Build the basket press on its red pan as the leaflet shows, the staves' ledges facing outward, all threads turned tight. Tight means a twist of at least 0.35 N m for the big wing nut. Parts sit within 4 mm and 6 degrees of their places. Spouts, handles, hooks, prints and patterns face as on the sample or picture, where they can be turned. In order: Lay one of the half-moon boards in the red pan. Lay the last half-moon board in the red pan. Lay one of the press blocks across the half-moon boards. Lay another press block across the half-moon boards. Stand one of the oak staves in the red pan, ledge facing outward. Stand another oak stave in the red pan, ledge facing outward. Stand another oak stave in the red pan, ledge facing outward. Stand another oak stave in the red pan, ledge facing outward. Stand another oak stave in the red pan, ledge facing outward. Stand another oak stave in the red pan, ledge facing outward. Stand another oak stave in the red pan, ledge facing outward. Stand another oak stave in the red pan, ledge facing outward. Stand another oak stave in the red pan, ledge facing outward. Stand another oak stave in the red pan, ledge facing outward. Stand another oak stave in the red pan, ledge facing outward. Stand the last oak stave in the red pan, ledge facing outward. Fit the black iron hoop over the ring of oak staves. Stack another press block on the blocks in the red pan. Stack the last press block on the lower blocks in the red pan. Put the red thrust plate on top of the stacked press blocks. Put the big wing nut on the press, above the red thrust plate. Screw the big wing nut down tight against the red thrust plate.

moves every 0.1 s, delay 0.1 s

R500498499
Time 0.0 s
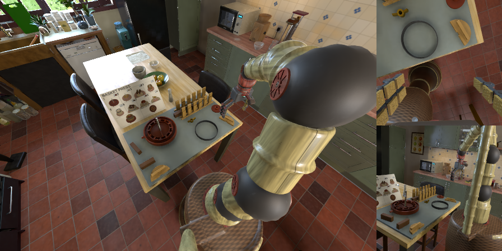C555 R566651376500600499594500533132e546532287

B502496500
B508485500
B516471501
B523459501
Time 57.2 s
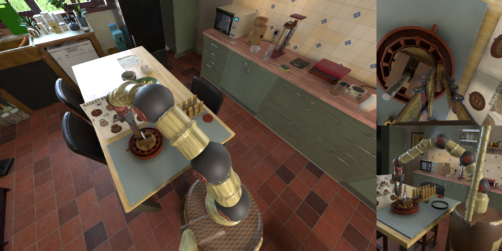C555 R408690372501600500419501558019e479567314

R501486500
R502479501
R505474502
R513475509500502500500
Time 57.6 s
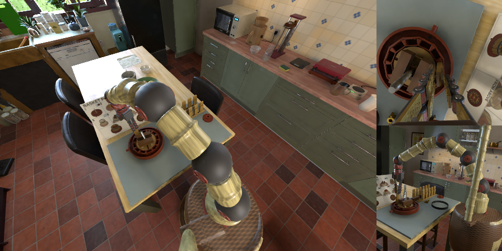C555 R409683373501600500419501558019e481564312

R524481520500504500500
R534490530500506500511
R540496536500507500500
R542499537500508500500
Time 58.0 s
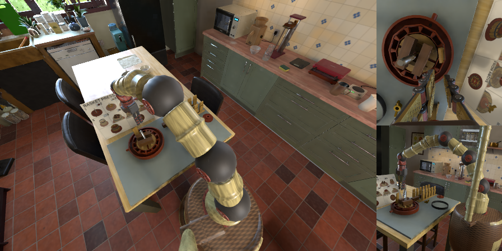C555 R420678384501600500424501564019e487562317

R541501536500508500500
R541502536500508500500
R541503536500507500500
R542503537500507500500
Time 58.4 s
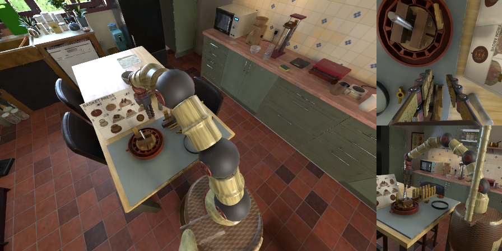C555 R436679400501600499431501573030e494563324

R542504536501508500500
R539504533501507500500
R533505528501506500500
R524506521501504500500
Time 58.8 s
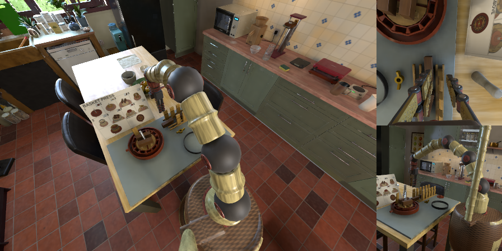C555 R451682414500600499439501579030e500566332

R514508511
R506506504500501499500
hold
hold
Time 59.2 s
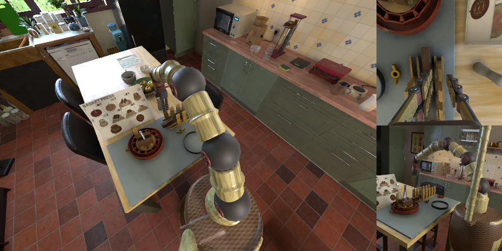C555 R455685417501600499441501580030e501569334

R502498499
hold
hold
R501504500501501501500
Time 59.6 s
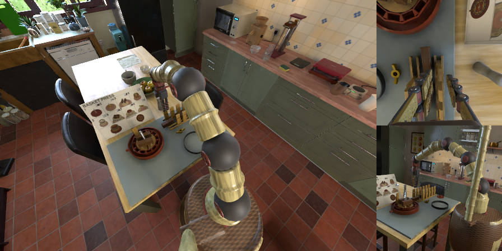C555 R455685417501600499441501580030e501569334

R501511500
R502520499
R502523499500501500485
R502521499
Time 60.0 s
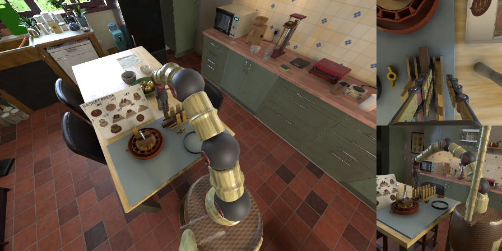C555 R455693417500600500442501581030e500572336

R501513499
R501505499
hold
hold
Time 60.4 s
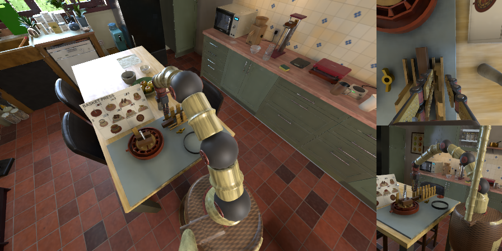C555 R455697417500600500442500581018e499573337

R502497499500500500482
hold
hold
hold
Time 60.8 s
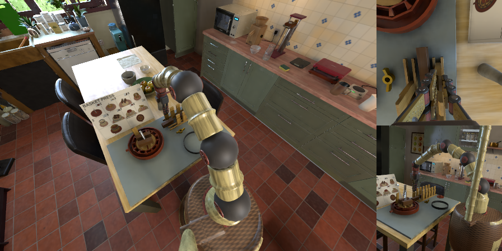C555 R455697417500600500442501581009e499573337

hold
hold
hold
hold
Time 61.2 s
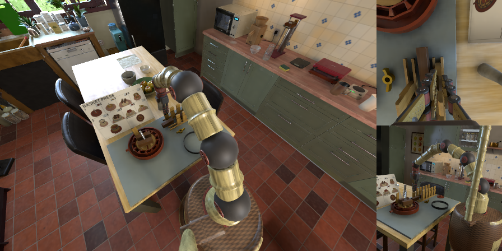C555 R455697417500600500442501581009e499573337

hold
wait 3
R502490499
R501480498
R498467495500504501500
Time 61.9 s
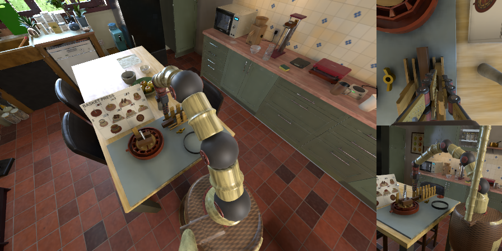C555 R455693417500600500442500581009e500572336

R494460491500510500500
R488460485500518500500
R482466479500524500500
R478472476499527500500
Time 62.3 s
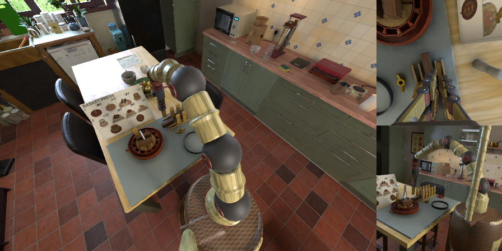C555 R450679411500600500462500593009e500564329

R478474476499529500500
R478477475499530500500
R478479474500530501500
R478480473500530501500
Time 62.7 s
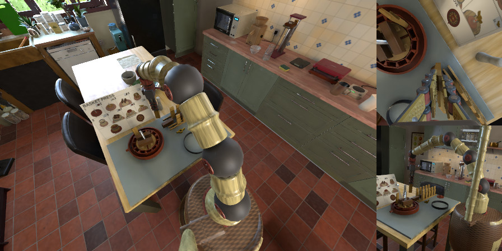C555 R440669402501600500504500600009e498559322

R478481473499531500500
R478482474499531500500
R477484474499531500500
R477484473500531501500
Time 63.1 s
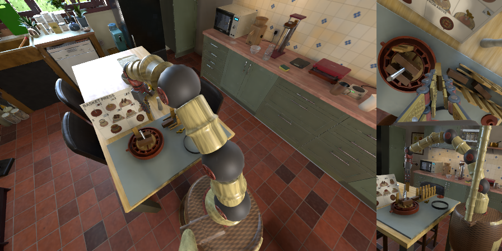C555 R430663391501600500547500588009e495556316

R477483474500531501500
R478482473500531501500
R478483473499531500500
R477484474499531500500
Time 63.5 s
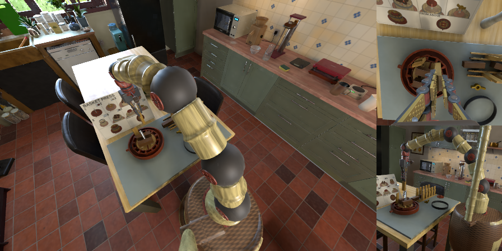C555 R420656380501600500580499559009e492553310

R477485474499531501500
R477488474500532501500
R478493473500531500500
R479506474500529500500
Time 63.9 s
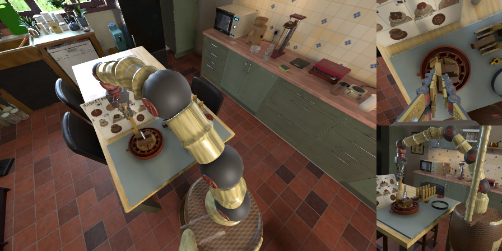C555 R410652370501600500598499518009e489553305

R481520477500526500500
R488537485499518501500
R494546492499510501500
R500547497500504501500
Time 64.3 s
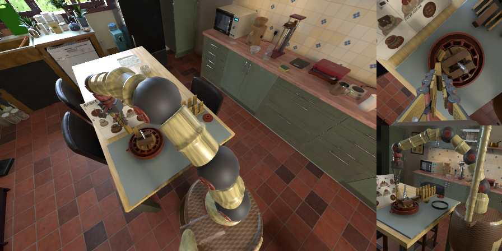C555 R404666363502600499600498491009e483557305

R502540498
R502527498
R502517498
R501507499
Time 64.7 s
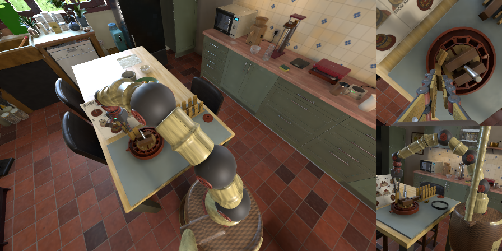C555 R404679362501600500600499490009e480561307

hold
hold
hold
R502502500500501500500
R502506500
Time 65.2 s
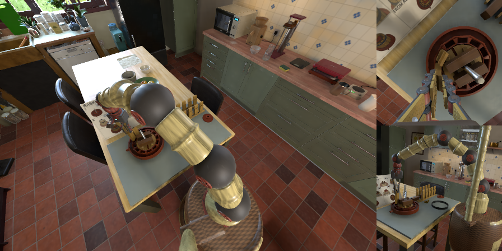C555 R404681363501600500599499490009e480562307

R502509500
R502508500
R502508499
R502508498
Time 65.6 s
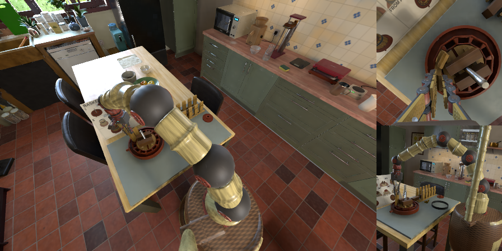C555 R405685363501600500599499489009e479564308

R502509499500500500500
R501507499
R501503500
hold
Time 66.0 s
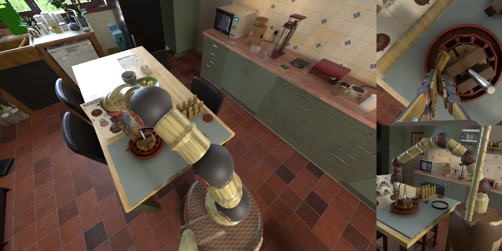C555 R404689363501600499599499489009e478566309

R502498499
hold
hold
hold
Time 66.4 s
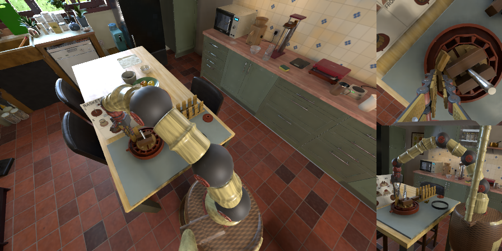C555 R404689363501600499599499489009e478565309

R502498499500500500510
hold
hold
hold
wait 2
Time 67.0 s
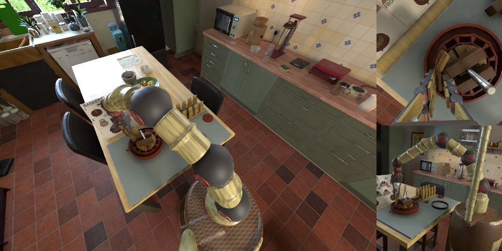C555 R405689363501600500599499489019e478565309

R501494499
R501487499
R503477500
R506468502500502500500
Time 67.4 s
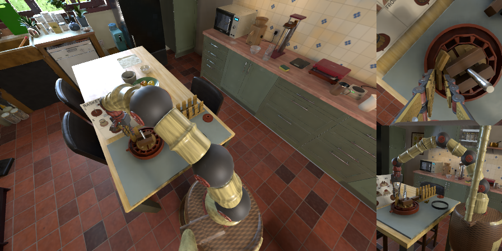C555 R405686363501600499599499489019e479563308

R516466508500505500511
R529472516500509500500
R541483523500512500500
R546491526500514500500
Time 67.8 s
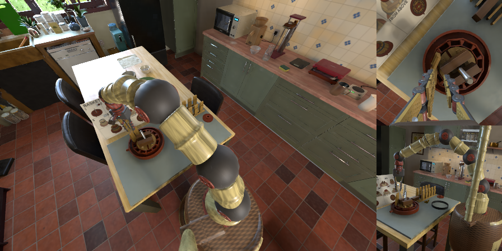C555 R412674368501600500598499480020e487557308

R548497527500515500500
R548500526500515500500
R548501526500514499500
R548503526500514499500
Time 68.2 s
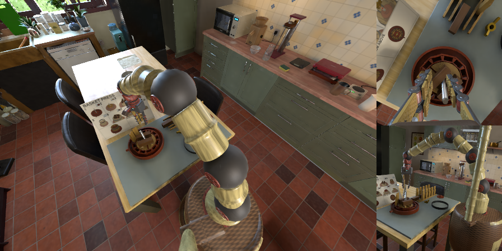C555 R431674379500600499592500460030e496554312

R548505526500515499500
R548506526500515500500
R548506527501515500500
R548506527501515500500
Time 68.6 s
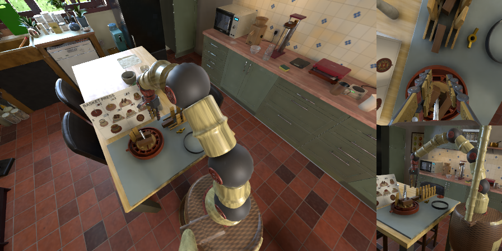C555 R450677390500600498581499442030e504554317

R548506526501514499500
R548506526501514499500
R544507524500513499500
R538508521500512500500
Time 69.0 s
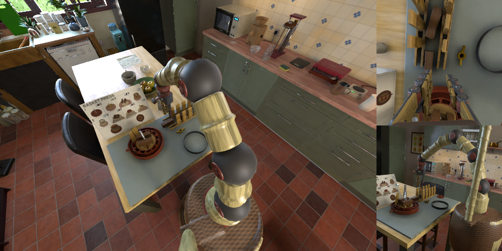C555 R469680402500600499567499426030e511555323

R527508515501508500500
R516509507501505499500
R507506502
hold
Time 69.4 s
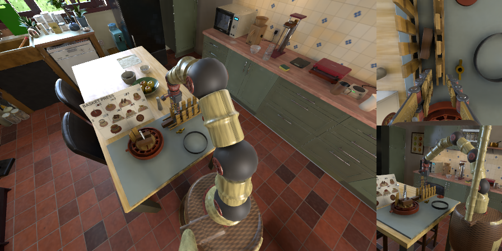C555 R478684407500600499559499419030e513557326

R501499500
Re498498507
R502498499
hold
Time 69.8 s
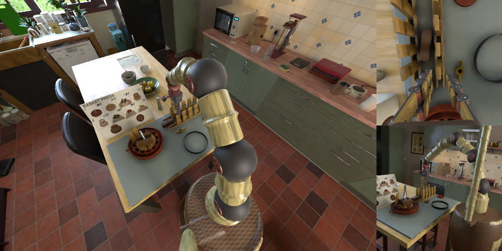C555 R479685407501600499559499419030e513557326

hold
R501504499
R501511499500499501500
R501520499
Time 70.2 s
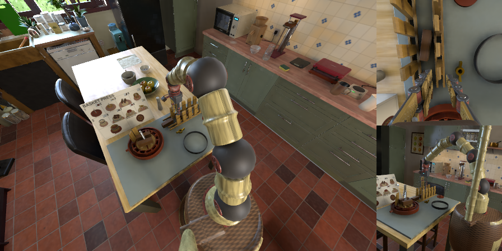C555 R479686407501600499559499419030e513558327

R502524500500500501485
R502522499500500500500
R502513499
R501504499
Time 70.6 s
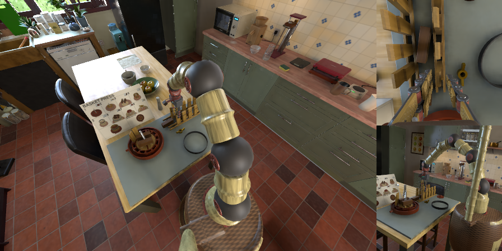C555 R479696407500600499559499420030e512562330

hold
hold
R501498499500500500480
hold
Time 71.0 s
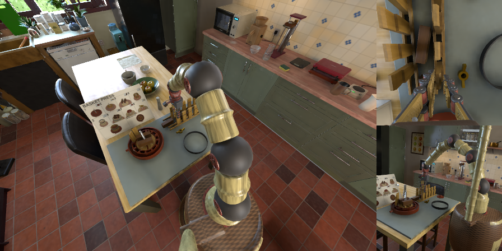C555 R479697407500600499560499420014e512562331

hold
hold
hold
hold
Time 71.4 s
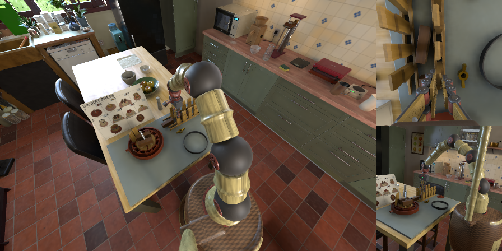C555 R479697407500600499560499420009e512562331

hold
hold
R502490499
R501482499500499501500
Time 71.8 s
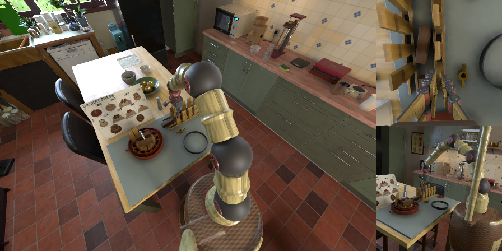C555 R479696407500600499560499420009e512561330

R498473498500495500500
R494470496500490500500
R486473493500481500500
R480480490500473500500
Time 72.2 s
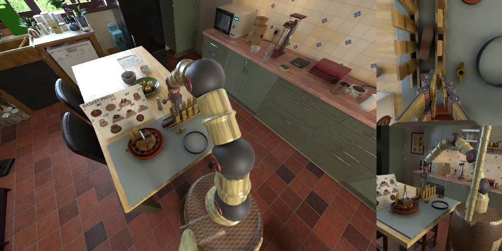C555 R477686406500600499567500426009e512557326

R477486488500469500500
R476489489500467500500
R477491489500467500500
R477492488500467500500
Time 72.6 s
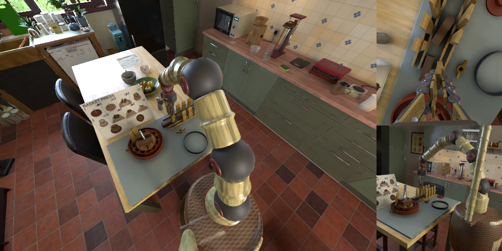C555 R467681402501600499593499464009e508555322

R477494488500467501500
R477495488499467501500
R476495488499467500500
R476496488500467500500
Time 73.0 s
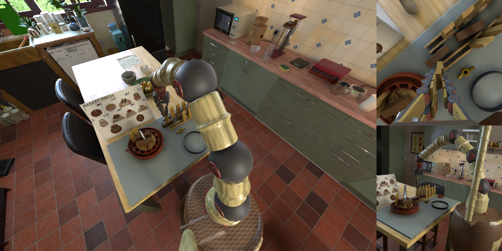C555 R457679397500600499599500510009e504555320

R476496488500467500500
R477496488500467501500
R477495488500467501500
R477495488500467501500
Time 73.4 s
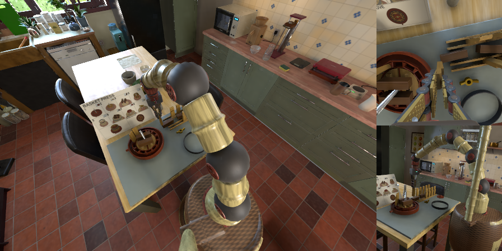C555 R446678392501600499583500555009e500556318

R477495488500467500500
R477496488500467500500
R477496488500467500500
R477496488500467501500
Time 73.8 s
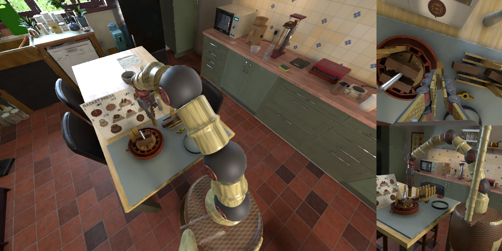C555 R436677388501600499548500588009e495557316

R477497489500467501500
R477497489500467501500
R477498488500467501500
R477500488500468500500
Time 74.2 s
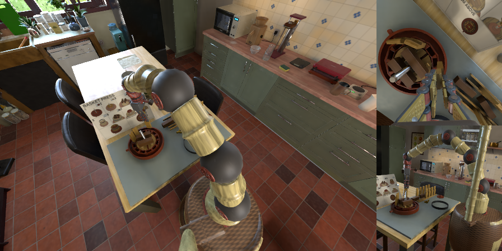C555 R426677383501600499502501600009e490559315

R480502489500471500500
R483504491500475501500
R490506494500483501500
R495506496501490501500
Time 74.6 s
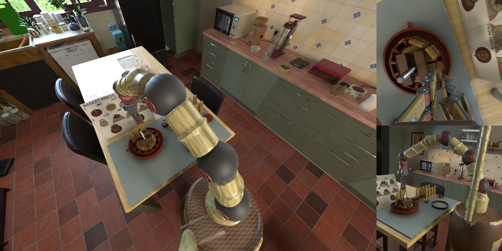C555 R418679379501600499464501593009e486561315

R499503498
R501500498500499500500
hold
hold
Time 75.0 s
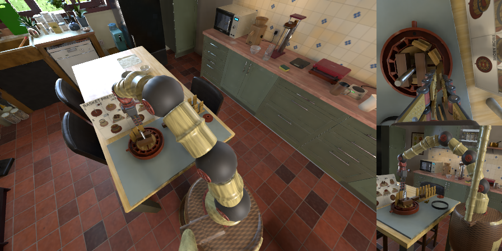C555 R416680379501600500458501591009e485562314

R501502500
R502506500
R502509500
R502509500501500501500
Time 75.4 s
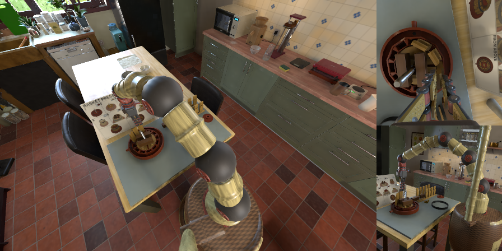C555 R417683379501600500458501591009e484563315

R502509499
R502508499
R501508499
R501507499
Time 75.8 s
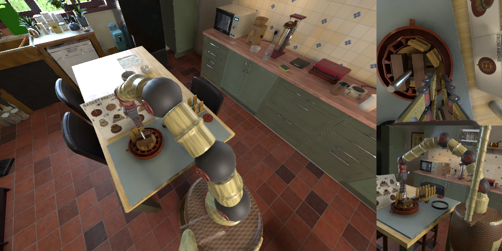C555 R417687379500600500458500591009e484565316

R502504499
hold
R502498499
hold
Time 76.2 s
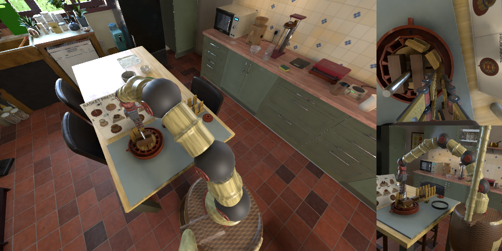C555 R417689379500600500458500591009e484565316

R501498499500500500510
hold
hold
hold
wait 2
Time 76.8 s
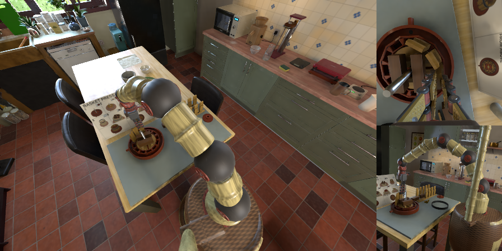C555 R417689379500600500458500591009e483565316

hold
hold
R502497500
R502490500
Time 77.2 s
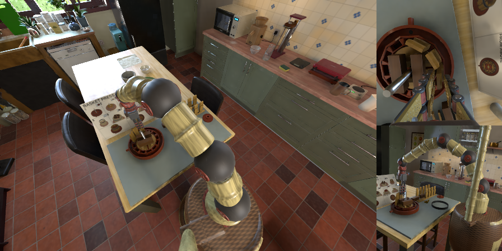C555 R417689379500600500458500591019e483565316

R502482500
R504476501
R510475505500499500511
R521479517500498500500
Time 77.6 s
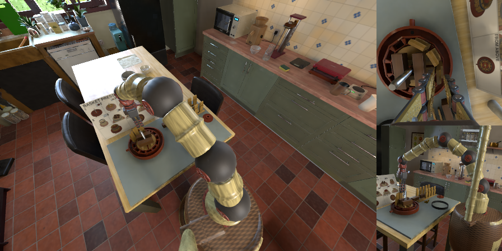C555 R417682380500600501458500591019e486562315

R532486528500496500500
R540494536500495500500
R543498537500495500500
R543500537500495500500
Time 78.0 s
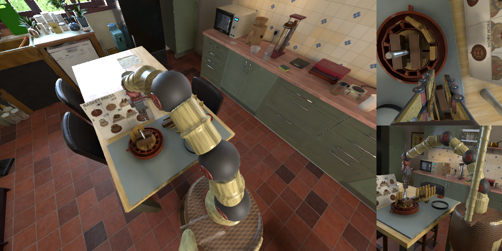C555 R430678392500600500453500588022e493561321

R543501536500495499500
R543502537500495499500
R543504537500495500500
R543504537501496500500
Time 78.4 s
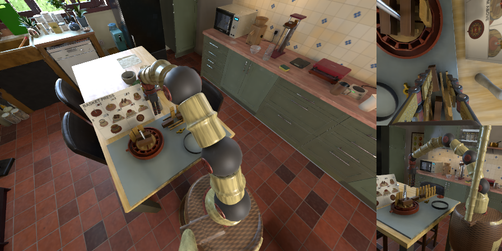C555 R447679408500600499447501585030e500564329

R542504536501496500500
R537504532501496499500
R531505526500496499500
R520507516
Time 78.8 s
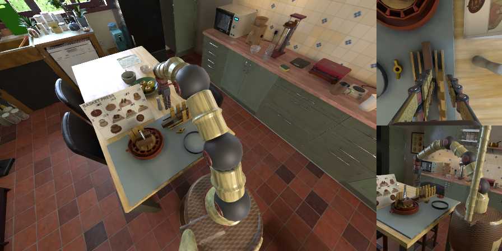C555 R462682422500600499442501581030e505568336

R511508508501499500500
R504505501
R502500499
hold
